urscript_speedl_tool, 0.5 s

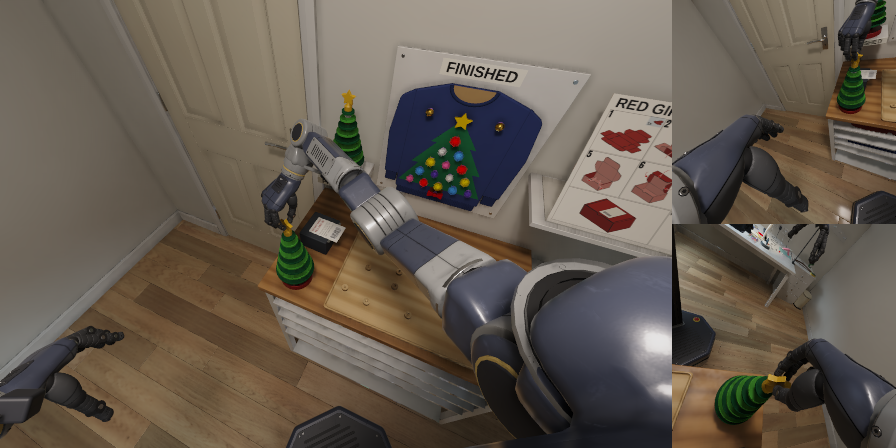R -137 568 481, 0 100 0, -74 0 -67, 11, tips 15 34 125, 24 59 126, 6 61 125, -10 40 66, -21 39 59. L -363 489 98, 24 97 9, 37 0 -93, 96, tips 15 12 123, 21 -106 124, 4 -106 125, -13 -107 122, -28 -104 102. Base. Head -22 50. Camera 855, 0 77 64, 100 0 0

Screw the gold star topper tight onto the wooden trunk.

speedl(in_tool([0.000, 0.000, 0.002, 0.00, 0.00, 0.00]), a=5) # right
rq_move(255) # right
set_thumb([0.003, 0.025, -0.008]) # right
set_index([-0.003, -0.014, -0.004]) # right
set_middle([0.000, -0.010, -0.004]) # right
set_ring([0.000, 0.000, -0.004]) # right
set_little([0.000, 0.000, 0.000]) # right
speedl(in_tool([-0.001, 0.000, 0.000, 0.00, 0.00, 0.00]), a=5) # left
rq_move(0) # left
set_thumb([0.000, 0.000, 0.000]) # left
set_index([0.000, 0.000, 0.000]) # left
set_middle([0.000, 0.000, 0.000]) # left
set_ring([0.000, 0.000, 0.000]) # left
set_little([0.000, 0.000, 0.000]) # left
set_base([0.000, 0.000, 0.000])
set_head([0.00, 0.00])
